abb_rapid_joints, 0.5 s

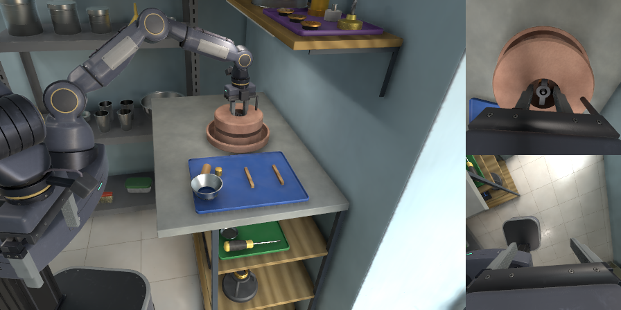R joints 84 -26 56 121 4 64 -30, 292 -307 231, 0 0 -100, 0 -100 0, 110. L joints 25 48 1 55 -20 70 99, 570 470 99, 0 0 -100, 89 46 0, 41. Torso joints 543. Camera 585 -634 653, -2 83 -56, 100 5 3
T_ROB_R: MoveAbsJ [84.2,-25.9,56.5,120.6,4.3,64.3,-30.2], vmax, fine, tool0;
T_ROB_R: g_MoveTo 110.0;
T_ROB_L: MoveAbsJ [24.8,47.6,1.4,55.2,-20.4,69.7,99.2], vmax, fine, tool0;
T_ROB_L: g_MoveTo 40.8;
Set_torso [542.5];

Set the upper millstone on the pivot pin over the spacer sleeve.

T_ROB_R: MoveAbsJ [84.2,-25.9,56.4,120.8,4.3,64.1,-30.3], vmax, fine, tool0;
T_ROB_L: MoveAbsJ [24.9,47.8,1.2,55.9,-20.4,68.7,99.2], vmax, fine, tool0;
T_ROB_L: g_MoveTo 56.1;
Set_torso [543.4];
